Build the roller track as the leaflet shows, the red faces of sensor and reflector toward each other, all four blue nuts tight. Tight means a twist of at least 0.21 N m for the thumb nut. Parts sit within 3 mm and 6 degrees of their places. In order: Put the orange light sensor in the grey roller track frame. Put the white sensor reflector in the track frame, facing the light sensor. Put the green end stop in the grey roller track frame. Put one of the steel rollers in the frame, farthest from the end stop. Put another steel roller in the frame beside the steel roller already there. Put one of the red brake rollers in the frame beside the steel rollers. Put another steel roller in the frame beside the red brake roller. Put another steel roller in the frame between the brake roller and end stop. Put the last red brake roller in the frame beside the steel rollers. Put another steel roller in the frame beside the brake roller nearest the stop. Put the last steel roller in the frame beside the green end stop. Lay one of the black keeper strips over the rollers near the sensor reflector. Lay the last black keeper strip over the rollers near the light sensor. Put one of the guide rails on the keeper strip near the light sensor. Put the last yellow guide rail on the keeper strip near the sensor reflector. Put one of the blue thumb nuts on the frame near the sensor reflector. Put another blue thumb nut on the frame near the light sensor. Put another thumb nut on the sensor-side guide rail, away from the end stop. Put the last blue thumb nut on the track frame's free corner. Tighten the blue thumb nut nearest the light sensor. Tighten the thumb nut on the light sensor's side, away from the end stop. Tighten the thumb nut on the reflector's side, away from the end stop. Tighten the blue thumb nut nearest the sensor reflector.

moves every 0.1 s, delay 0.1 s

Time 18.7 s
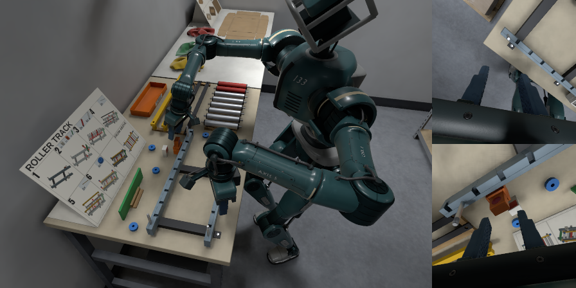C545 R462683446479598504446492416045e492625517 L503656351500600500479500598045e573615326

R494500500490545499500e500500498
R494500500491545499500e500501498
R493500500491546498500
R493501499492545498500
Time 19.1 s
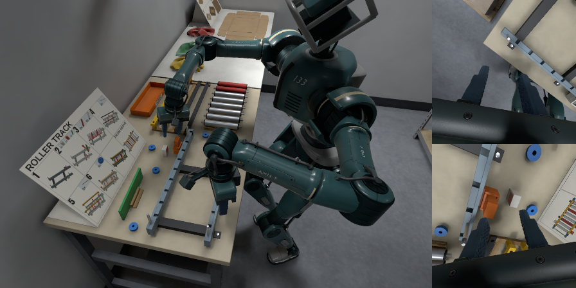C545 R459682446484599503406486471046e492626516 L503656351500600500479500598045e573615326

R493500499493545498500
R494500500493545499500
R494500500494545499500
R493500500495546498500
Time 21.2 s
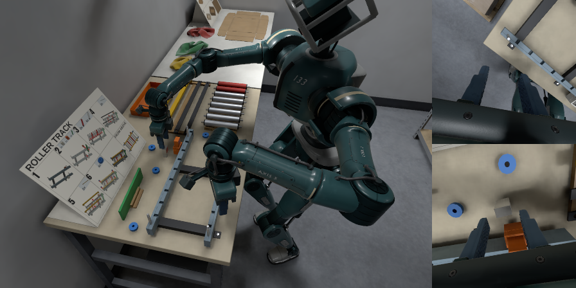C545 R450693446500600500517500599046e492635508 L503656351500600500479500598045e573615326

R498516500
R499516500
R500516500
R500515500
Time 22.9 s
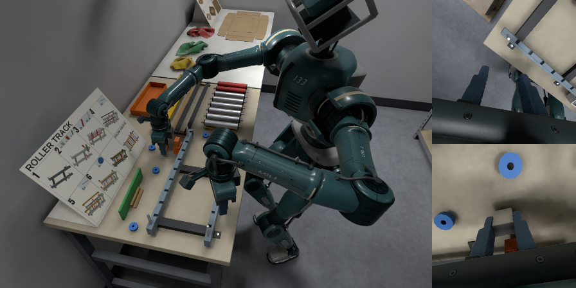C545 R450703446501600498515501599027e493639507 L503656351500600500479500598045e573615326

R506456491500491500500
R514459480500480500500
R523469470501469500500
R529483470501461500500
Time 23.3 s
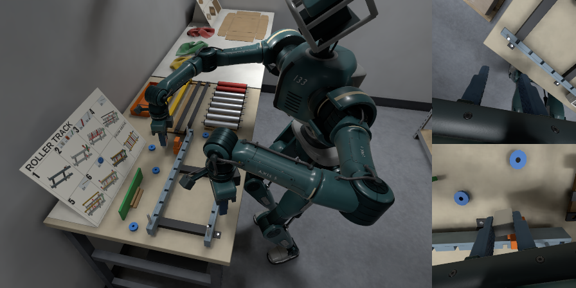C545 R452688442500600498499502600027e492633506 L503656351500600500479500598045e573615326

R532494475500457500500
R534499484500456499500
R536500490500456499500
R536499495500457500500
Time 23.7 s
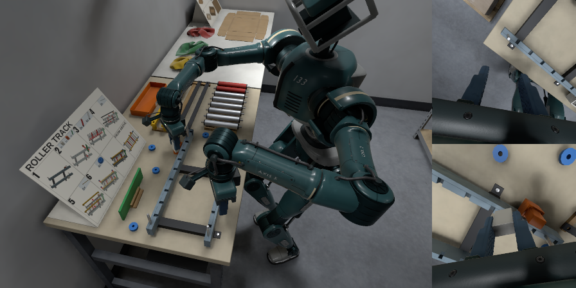C545 R466683431500600499441501581027e492631502 L503656351500600500479500598045e573615326

R537500498500456500500
R537499501501456499500
R537499502501457499500
R538499502501457499500
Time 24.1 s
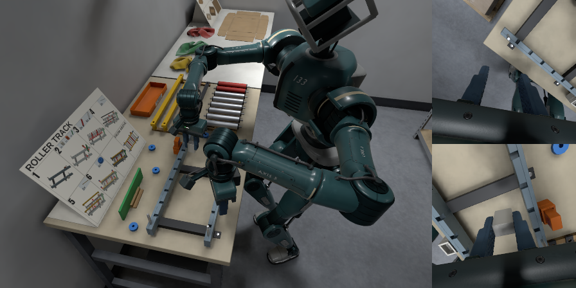C545 R484682430500600499402500520027e492631505 L503656351500600500479500598045e573615326

R538500503500457499500
R538499503500456500500
R537499502501457500500
R538499502501456499500
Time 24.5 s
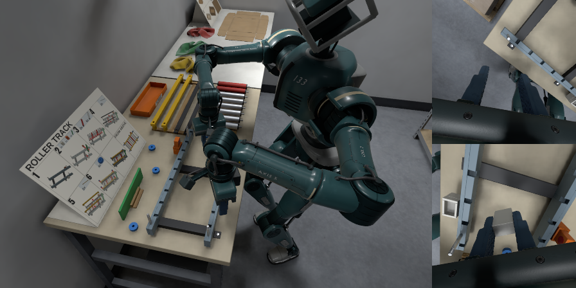C545 R499682431500600499407500464027e492631506 L503656351500600500479500598045e573615326

R537500502501457499500
R535501502500459499500
R532503502500464500500
R525507502501471500500
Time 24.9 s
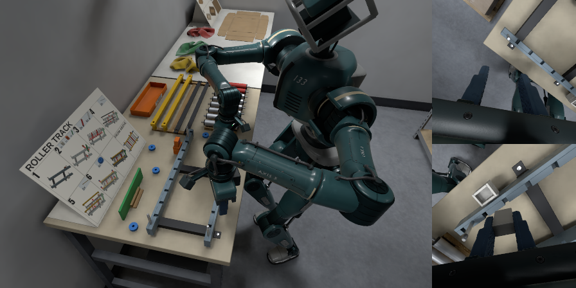C545 R516682432500600499454499411027e492631503 L503656351500600500479500598045e573615326

R517509501501480500500
R509510500500489499500
R504509500500496499500
R501507500500499500500
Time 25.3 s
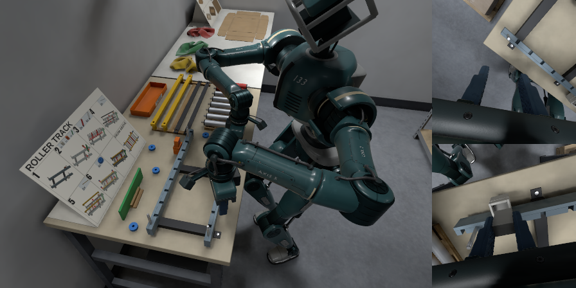C545 R523686432500600500478500402027e493633501 L503656351500600500479500598045e573615326

R500505500
hold
hold
hold
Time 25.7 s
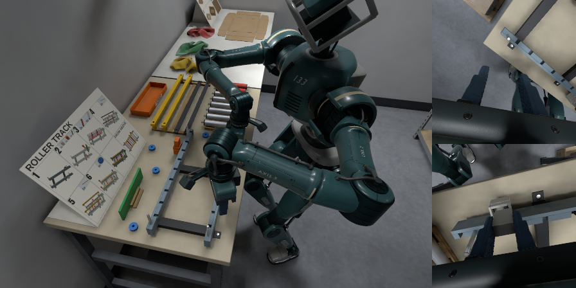C545 R523688433500600500478500402027e493633501 L503656351500600500479500598045e573615326

R500503503500500499500
R500507506500501498500
R500508504
R500506501
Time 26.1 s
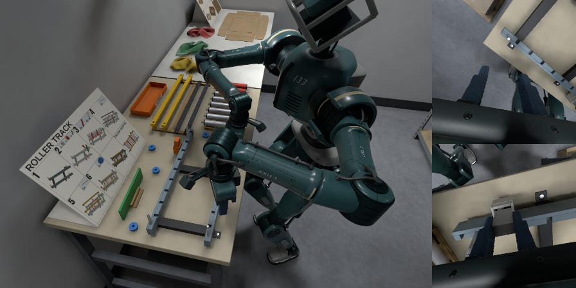C545 R523690434502600500478500403027e493634503 L503656351500600500479500598045e573615326

R500504500
R500503500
hold
R500501500
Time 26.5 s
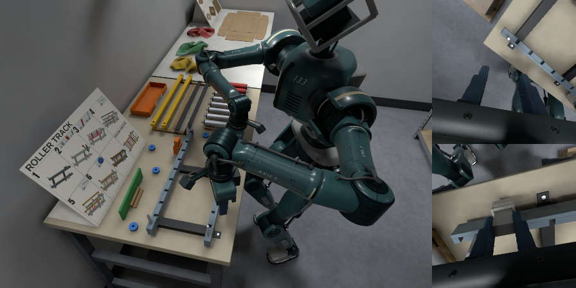C545 R523691434502600500478500403027e493636503 L503656351500600500479500598045e573615326

hold
hold
R500503500
R500507500
R500507500
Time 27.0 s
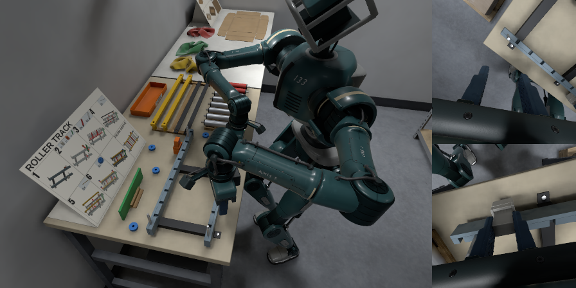C545 R523692434502600500478500403027e493636503 L503656351500600500479500598045e573615326

R500504500
R500502500
hold
hold
R500502500500500500515
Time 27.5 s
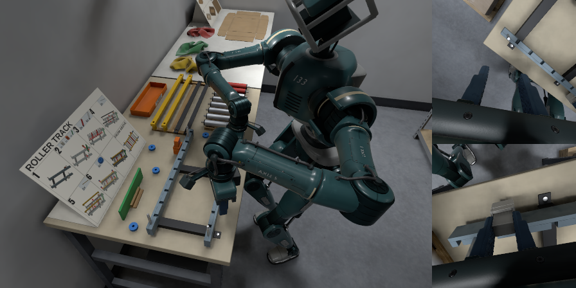C545 R523693434502600499478500403027e493637503 L503656351500600500479500598045e573615326

R500502500500500500513
hold
hold
R500494500
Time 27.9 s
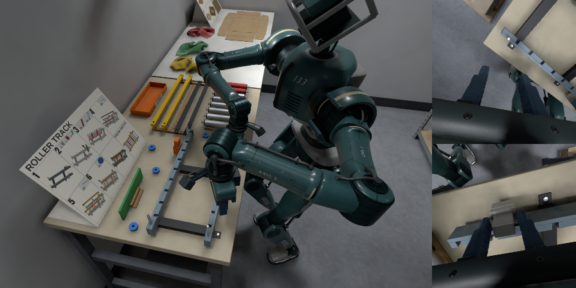C545 R523694434502600499478500403040e493637503 L503656351500600500479500598045e573615326

R500483500
R495475500499508500500
R486474500499522500500
R479480501498535499486
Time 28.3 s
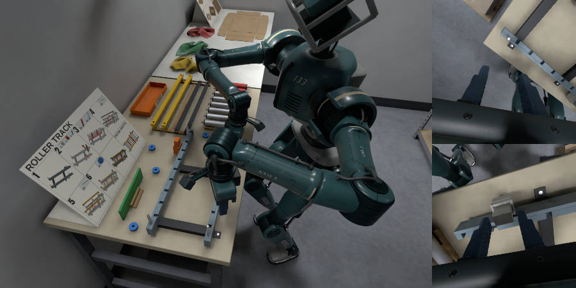C545 R521687434501600498469499405040e492634504 L503656351500600500479500598045e573615326

R474489501498543499500
R472496501498546499500
R472499501498547498500
R472500501498547498500
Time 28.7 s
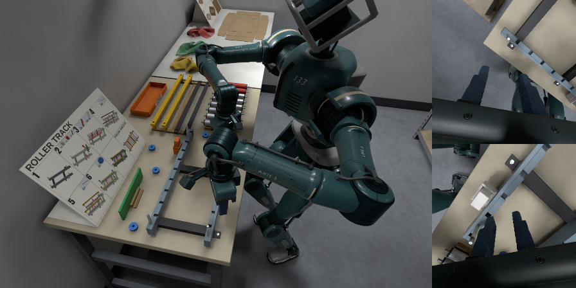C545 R509682434502600495413499450026e492632511 L503656351500600500479500598045e573615326

R472500501498546498500
R472500501497546497500
R472500501497547497500
R472500501498546496500
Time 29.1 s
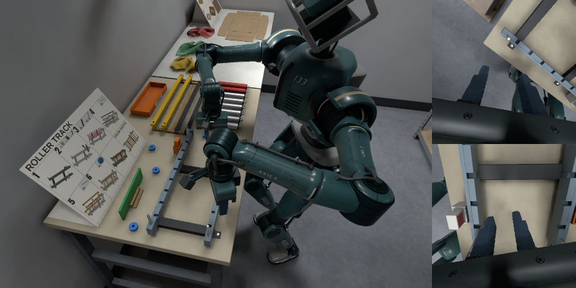C545 R496682435502599490402504518026e492634515 L503656351500600500479500598045e573615326

R472499501498546496500
R472499501498546496500
R473499501498546495500
R472500501498547494500e500499502
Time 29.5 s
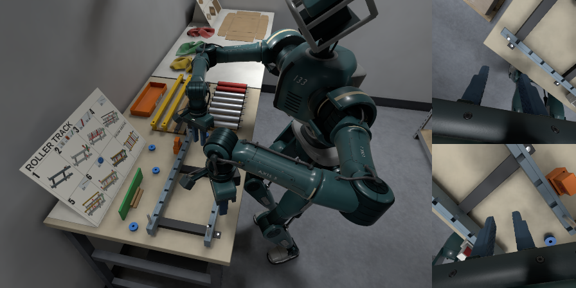C545 R484682435502599487436512576026e492635517 L503656351500600500479500598045e573615326

R472500501498546494500
R472499501498546494500
R472499501498546493500
R472499501498546493500
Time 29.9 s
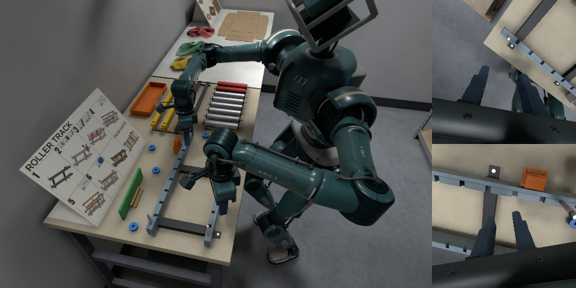C545 R472682436502598483501517598026e492635517 L503656351500600500479500598045e573614326

R473500501498546492500
R473499500498546492500
R473499501498546492500
R472499501498545491500
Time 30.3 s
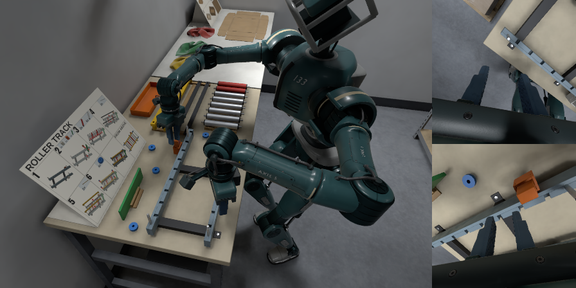C545 R462681436502598479558516580026e492635515 L503656351500600500479500598045e573615326

R473500501498545491500
R476500501498540491500
R480499501498533493500
R485499500499524495500
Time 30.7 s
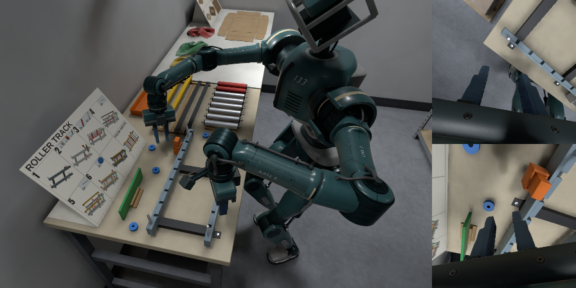C545 R450681437502597475597504524026e492635511 L503656351500600500479500598045e573614326

R490500500499516497500
R494500501500510498500
R496500501500507498500
hold
